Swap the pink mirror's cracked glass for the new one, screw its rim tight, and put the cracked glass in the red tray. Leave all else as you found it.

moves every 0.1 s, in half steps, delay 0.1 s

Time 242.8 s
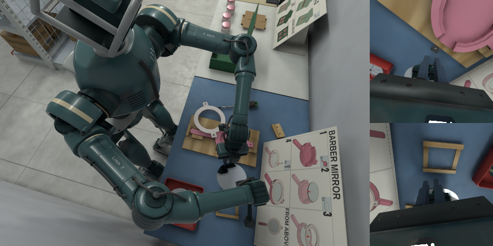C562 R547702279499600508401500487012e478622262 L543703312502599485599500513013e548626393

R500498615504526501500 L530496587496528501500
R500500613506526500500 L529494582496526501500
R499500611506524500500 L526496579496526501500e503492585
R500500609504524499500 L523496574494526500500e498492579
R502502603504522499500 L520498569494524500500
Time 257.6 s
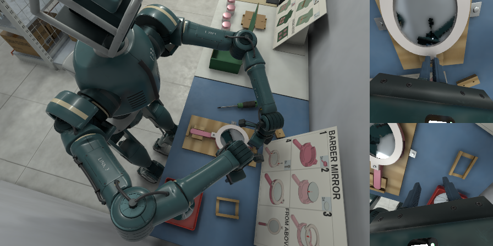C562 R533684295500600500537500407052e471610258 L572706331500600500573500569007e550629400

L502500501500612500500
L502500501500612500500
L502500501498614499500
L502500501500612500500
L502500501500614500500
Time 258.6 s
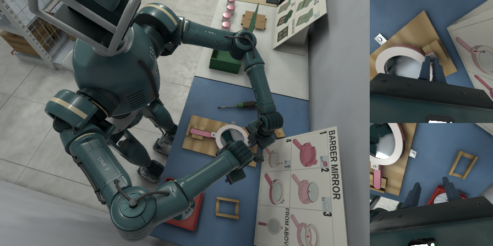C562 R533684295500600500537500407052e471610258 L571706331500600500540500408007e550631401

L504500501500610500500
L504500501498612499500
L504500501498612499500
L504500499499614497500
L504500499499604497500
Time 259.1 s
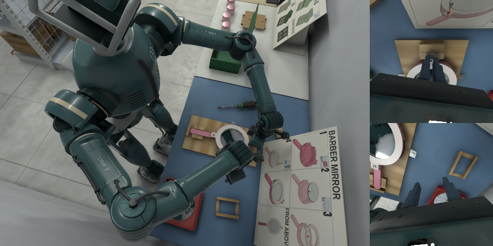C562 R533684295500600500537500407052e471610258 L571706331499600500435500424008e550632401

L504500499498568499500
hold
L503500499501504498500
hold
hold
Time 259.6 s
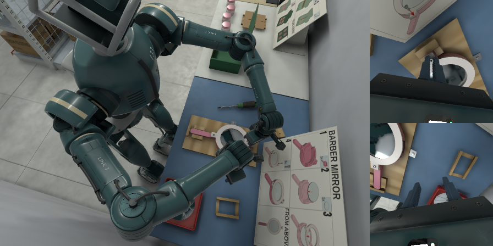C562 R533684295500600500537500407052e471610258 L571706331500600500411500455008e550632401

L503500499500476500510
L503502499500448500507
L501502498500416500500
L498500499501394498500
L498500499501382498500
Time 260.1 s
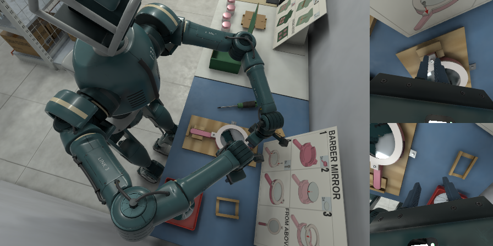C562 R533684295500600500537500407052e471610258 L572706331500600500438500422015e550632401

L500500500500380500500
L500500500500380500500
L500500500500380500500
L500500500500380500500
L500500500500378500500
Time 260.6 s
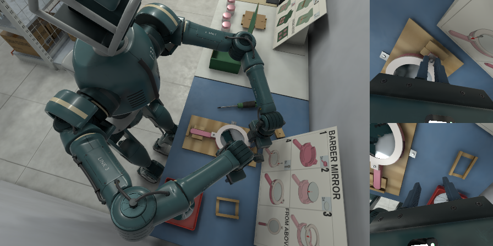C562 R533684295500600500537500407052e471610258 L572706331500600500539500408015e550633401

L500500500502378501500e499494496
L500500500502378501500
L500500500500380500500
L500500500500380500500
L500500500500380500500
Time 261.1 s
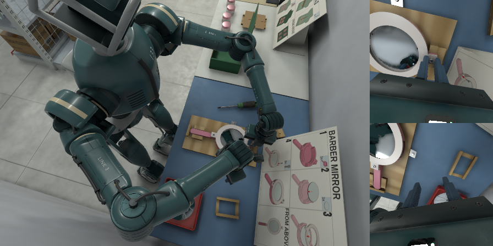C562 R533684295500600500537500407052e471610258 L572706331500600500600500491015e550632401

L500500500500380500500
L500500500503378499500
L500500500502380501500
L500500500500380500500
L500500500500378500500
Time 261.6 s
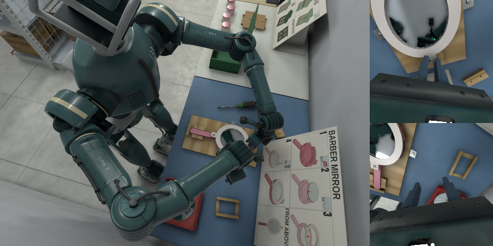C562 R533684295500600500537500407052e471610258 L572706331499600500555500583015e550632401

L500500500500378500500e501492496
L500500500502380501500
L500500500502382501500
L498500499502380501500
L500500500501378498500
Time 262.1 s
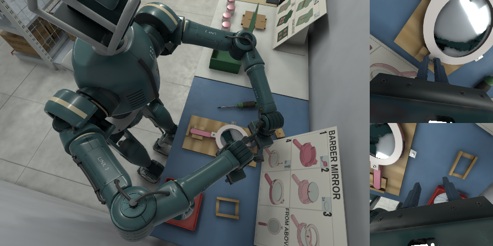C562 R533684295500600500537500407052e471610258 L572706331499600500452500588015e550631401

L500500500501380498500
L500500500500380500500
L500500500500388500500
L500500500500428500500
L500500500500472500500
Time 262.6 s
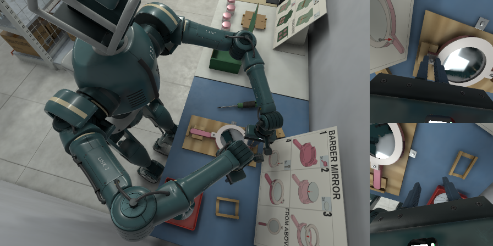C562 R533684295500600500537500407052e471610258 L572706331500600500401500511015e550631401

hold
hold
L500500500500516500496
L500500500500538500500
L500500500500572500497
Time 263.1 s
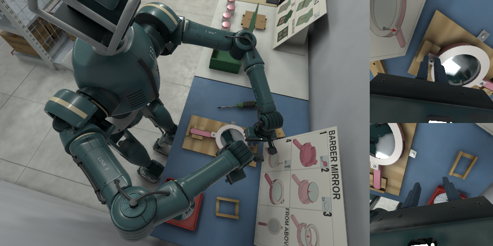C562 R533684295500600500537500407052e471610258 L572706331500600500400500506011e550631401

L500500500500602500500
L500500500500616500500
L500500500500622500500
L502500501500622500497
L502500501500624500500
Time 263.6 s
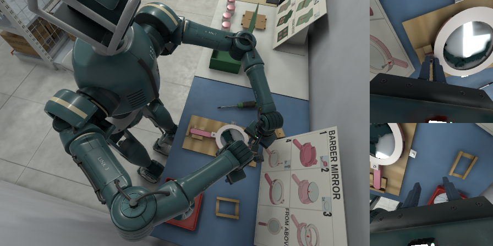C562 R533684295500600500537500407052e471610258 L571706331500600500437500578008e550632401

L502500501500622500500
L502500501498620499500
L502500501498622499500
L502500501500622500500
L502500501500620500500e501494498
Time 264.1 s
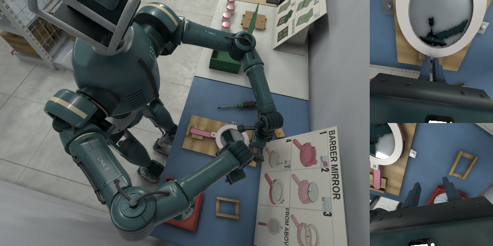C562 R533684295500600500537500407052e471610258 L571706331500600500550500586008e550633401

L500500500500624500500
L500500500498624499500
L502500501498622499500
L502500501500622500500
L502500501500620500500
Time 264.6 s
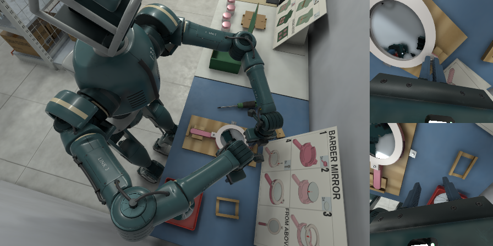C562 R533684295500600500537500407052e471610258 L571706331500600500600500495008e550632401

L500500500500622500500
L500500500498622499500
L500500500500622500500
L500500500500622500500
L500500500500622500500
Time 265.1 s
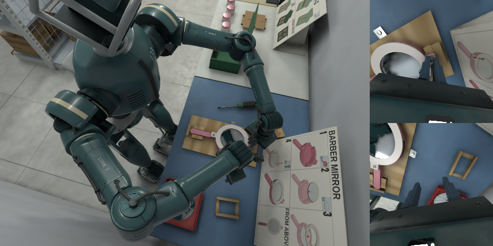C562 R533684295500600500537500407052e471610258 L571706331500600500541500409008e550633401

L500500500499622502500e500494500
L500500500500620500500
L500500500500622500500
L500500500500620500500
L500500500500614500500
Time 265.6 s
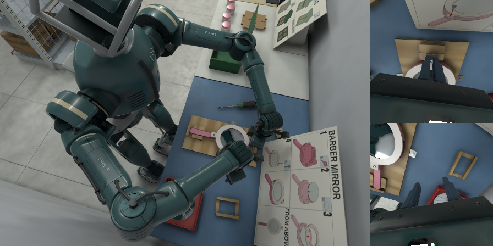C562 R533684295500600500537500407052e471611258 L571706331500600500438500421008e550633401

L500500500500574500500
hold
L500500500500504500500
hold
L500500500500496500507
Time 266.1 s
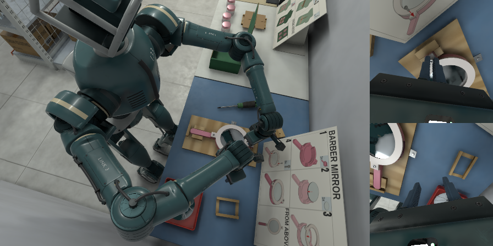C562 R533684295500600500537500407052e471611258 L571706331500600500411500455008e550633401

L500500500500476500500
L500500500500452500500
L500500500500420500500
L500500500500394500500
L500500500500382500500
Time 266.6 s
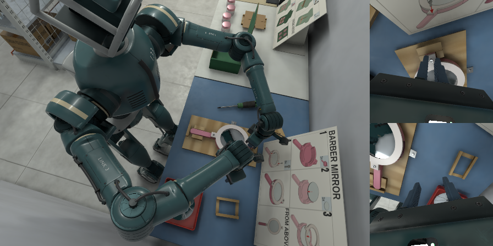C562 R533684295500600500537500407052e471611258 L571706331500600500438500422015e550633401

L500500500500380500500
L500500500500380500500e500494500
L500500500500380500500
L500500500500380500500
L500500500502380501500
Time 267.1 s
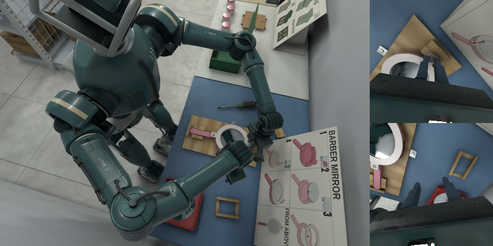C562 R533684295500600500537500407052e471610258 L572706331500600500539500408015e550632401

L500500500502380501500
L500500500500380500500
L500500500500380500500
L500500500500380500500
L500500500501380498500
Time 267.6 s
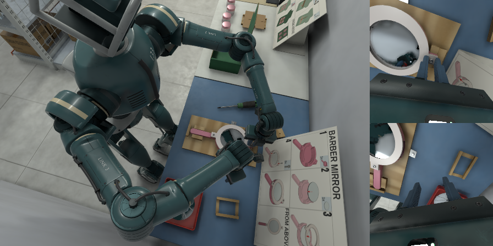C562 R533684295500600500537500407052e471610258 L571706331500600500600500502015e550633401

L500500500503380499500
L500500500502380501500e499494497
L500500500500380500500
L502500501500378500500
L500502500500378500500
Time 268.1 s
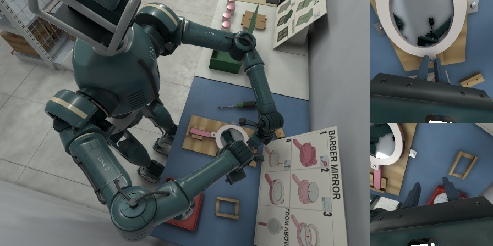C562 R533684295500600500537500407052e471610258 L572706331500600500546500589015e550632401

L500500500500380500500
L500500500502380501500
L500500500502380501500
L498500499502380501500
L500500500501378498500
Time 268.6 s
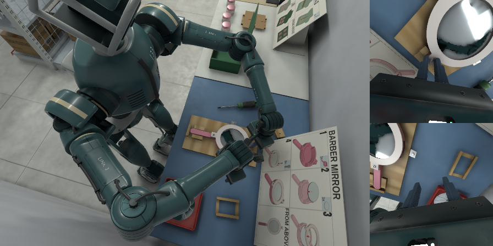C562 R533684295500600500537500407052e471610258 L571706331500600500443500582015e550632401

L500500500501380498500e501490496
L500500500500380500500
L500500500500390500500
L500500500500428500500
L500500500
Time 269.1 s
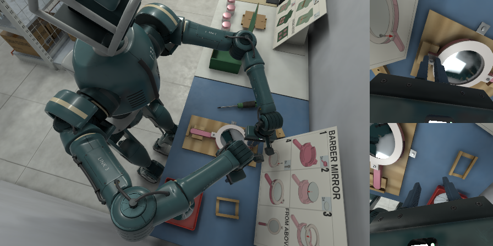C562 R533684295500600500537500407052e471610258 L572707331501600500400501502015e550631401

hold
hold
L500498500500516500496
L500498500500536500500
L500500500500570500500
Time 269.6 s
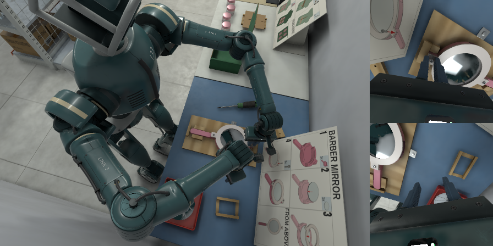C562 R533684295500600500537500407052e471610258 L572706331500600500401501512011e550631401

L500500500499602502497
L500500500499618502500
L502500501500622500500
L502500501498624499500
L502500501498622499497
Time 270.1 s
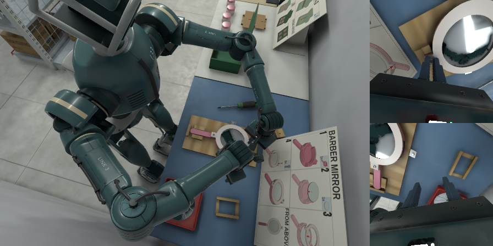C562 R533684295500600500537500407052e471610258 L571706331500600500447500585008e550632401

L502500501498622499500
L502500501501622498500
L502500501500624500500
L502500501498622499500
L502500501498622499500
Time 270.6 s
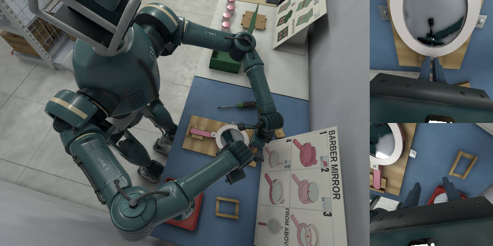C562 R533684295500600500537500407052e471610258 L571706331499600500560500580008e550633401

L502500501498622499500
L502500501500622500500e500494500
L502500501500622500500
L502500501498622499500
L500500500498622499500
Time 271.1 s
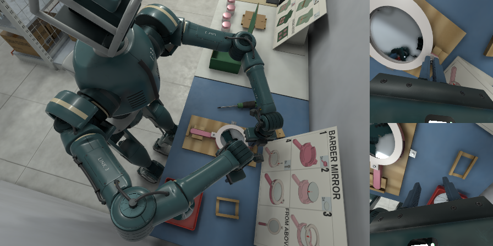C562 R533684295500600500537500407052e471611258 L571706331500600501600500495008e550632401

L500500500500622500500
L500500500500622500500
L500500500500622500500
L500500500498622499500
L500500500500622500500
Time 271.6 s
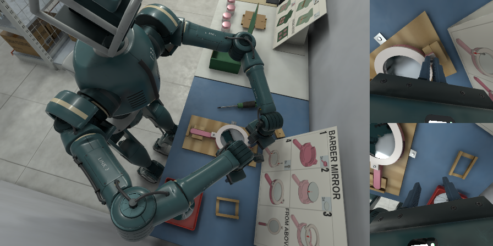C562 R533684295500600500537500407052e471611258 L571706331500600500531500405008e550633401

L500500500500622500500e499494496
L500500500500622500500
L500500500500622500500
L500500500500622500500
L500500500500614500500
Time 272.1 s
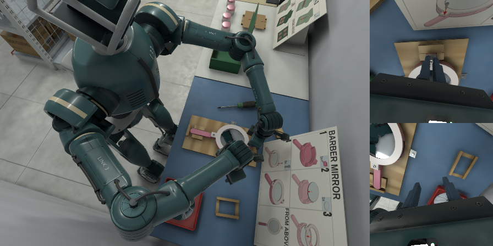C562 R533684295500600500537500407052e471610258 L571706331501600500430500428008e550632401

L500500500499574502500
hold
L502500501500504500500
hold
L502500501500496500507
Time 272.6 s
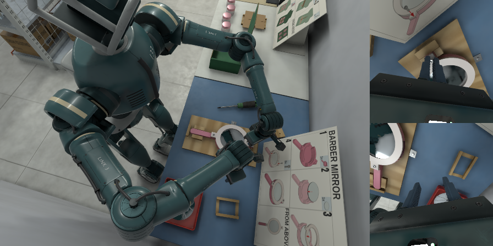C562 R533684295500600500537500407052e471610258 L571706331500600500411500455008e550633401

L502500501500476500500
L500500500500452500500
L498500499500420500500
L498500499500394500500
L500500500502382501500
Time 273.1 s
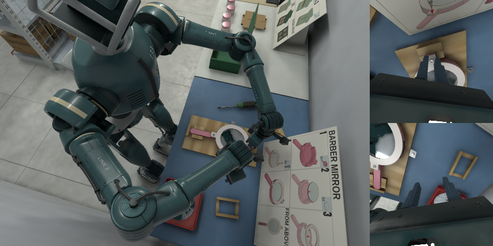C562 R533684295500600500537500407052e471610258 L572706331500600500437500422015e550633401

L500500500502380501500
L500500500501378498500
L500500500501380498500e501494503
L500500500500380500500
L500500500500380500500
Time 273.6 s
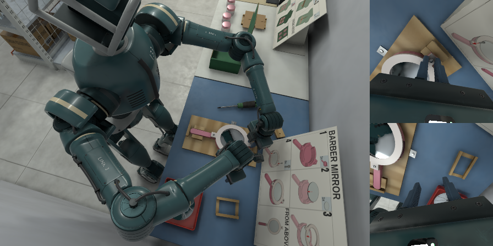C562 R533684295500600500537500407052e471610258 L572707331501600500539500408015e550633401

L500498500500378500500
L500500500500380500500
L500500500502378501500
L500502500502380501500
L498500499500380500500
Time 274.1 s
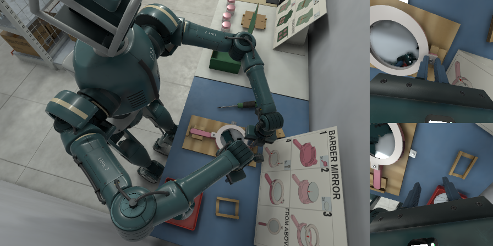C562 R533684295500600500537500407052e471610258 L572706331500600501600500491015e550633401

L500500500500380500500
L500500500500378500500e500492500
L500500500500380500500
L500500500501382498500
L500502500502380501500
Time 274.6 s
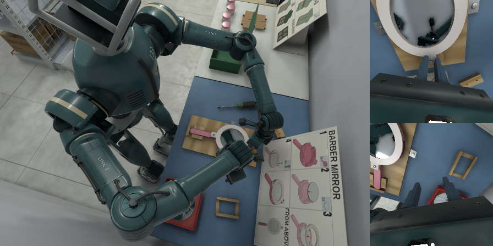C562 R533684295500600500537500407052e471610258 L572706331500600500546500589015e550632401

L500500500502378501500
L500500500500380500500
L500500500500378500500
L500500500500380500500
L500500500502380501500
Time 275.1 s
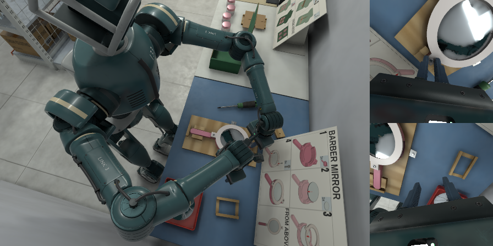C562 R533684295500600500537500407052e471610258 L572707331500600499443500582015e550632401

L500500500502380501500
L500500500502380501500
L500500500500388500500
L500502500500428500500
L500504500500470500500
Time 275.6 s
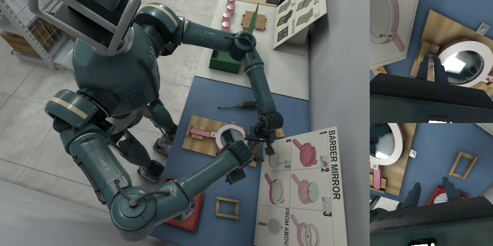C562 R533684295500600500537500407052e471610258 L572706331500600500400500505015e550632401

L500504500
hold
hold
L500500500500516500496
L500498500500536500500
L500498500500572500497e501492498
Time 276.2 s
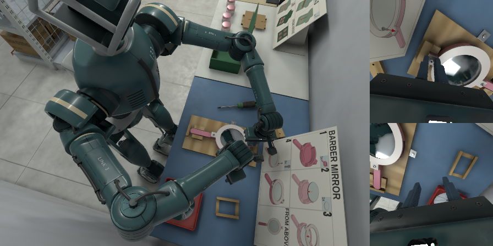C562 R533684295500600500537500407052e471610258 L572707331500600500400500503011e550632401

L500498500500602500500
L502498501500618500500
L502498501498622499500
L502498501498624499497
L502498501500622500500
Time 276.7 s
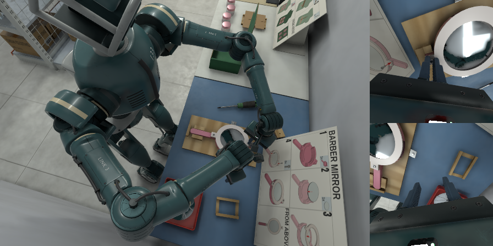C562 R533684295500600500537500407052e471610258 L571707331500600500447500585008e550632401

L502498501500620500500
L502498501498620499500
L502498501498622499500
L502498501498622499500
L502498501500622500500
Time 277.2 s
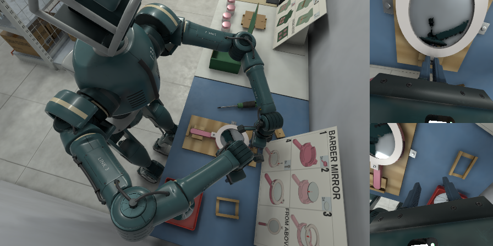C562 R533684295500600500537500407052e471610258 L571707331499600500550500587008e550633401

L502498501500622500500
L500498500498622499500e501494496
L500498500498624499500
L500498500498622499500
L500498500500622500500
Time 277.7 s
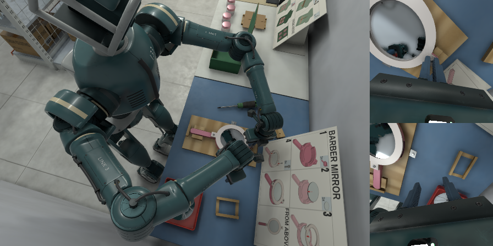C562 R533684295500600500537500407052e471610258 L571707331500600500600500495008e550632401

L500498500500624500500
L500498500500622500500
L500498500497622501500
L500500500497622501500
L500500500500622500500
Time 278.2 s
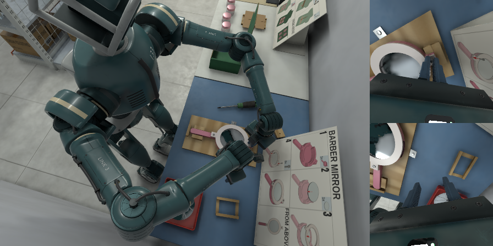C562 R533684295500600500537500407052e471610258 L571707331500600500541500409008e550633401

L500500500500622500500
L500498500500622500500
L500498500500622500500
L500498500500624500500
L500498500500614500500
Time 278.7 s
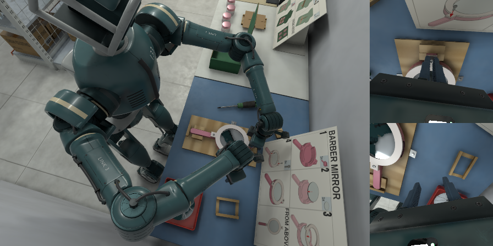C562 R533684295500600500537500407052e471610258 L571707331500600500438500421008e550633401

L500498500500572500500
L500498500500528500500
hold
hold
L500498500500500500500
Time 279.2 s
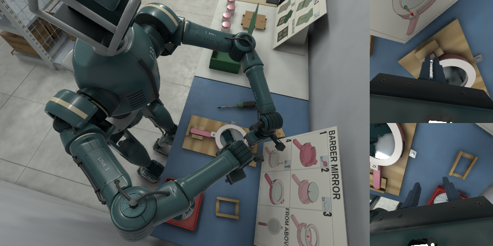C562 R533684295500600500537500407052e471610258 L571707331500600500411500455008e550633401

hold
L500498500500488500507
L500498500500466500500e501492498
L500500500500436500500
L500500500500406500500
L499500502500386500500
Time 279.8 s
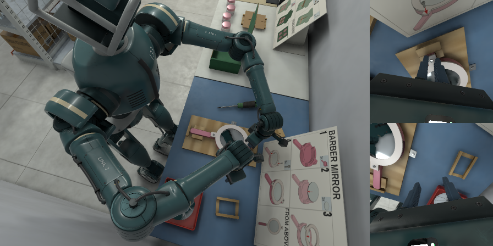C562 R533684295500600500537500407052e471610258 L572706331500600500430500428015e550632401

L499500502500382500500
L500500500500378500500
L500500500500380500500
L500500500500380500500
L500500500500380500500
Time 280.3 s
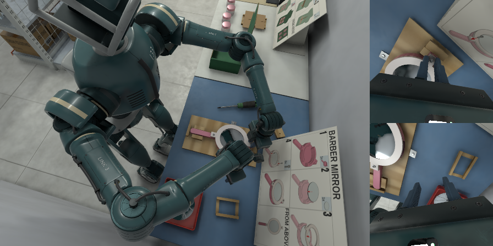C562 R533684295500600500537500407052e471610258 L572706331501600500539500408015e550633401

L500500500502378501500e500494494
L500500500502382501500
L500500500500380500500
L500500500500378500500
L500500500500380500500
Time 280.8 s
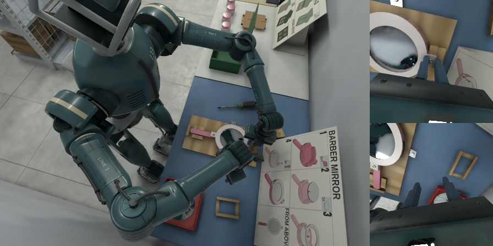C562 R533684295500600500537500407052e471610258 L572706331500600500598500480015e550632401

L500500500500378500500
L500502500500380500500
L500500500502380501500
L500500500502380501500
L500500500503380499500
